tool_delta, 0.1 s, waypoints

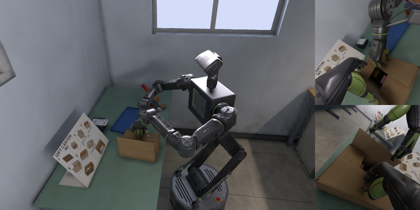R -127 1057 1169, 0 100 -2, -32 -2 -95, 19, tips 16 30 124, 21 62 126, 4 64 126, -12 63 122, -27 65 109. L -120 955 1069, 3 100 -4, 77 -4 -64, 96, tips 15 12 123, 21 -106 124, 4 -107 125, -12 -107 122, -28 -105 102. Base. Camera 1177, -1 57 82, 100 1 0

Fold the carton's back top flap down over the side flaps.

R500498511500500500497t500503500i500500500m500499500r500499500l500501500 L498507502498500510500t500500500i500500500m500500500r500500500l500500500 B500500500
